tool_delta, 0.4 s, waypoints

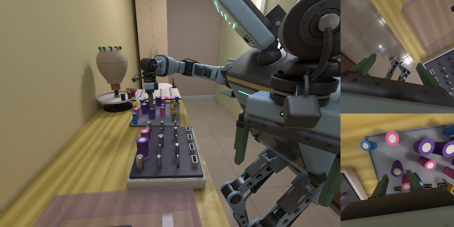R -114 309 922, 0 100 0, -5 0 100, 50. L 165 194 217, 0 100 0, -69 0 73, 110. Base. Camera 414, -1 38 93, 100 2 0

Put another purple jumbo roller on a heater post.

R500501546500500500500 L500500500 B500500500
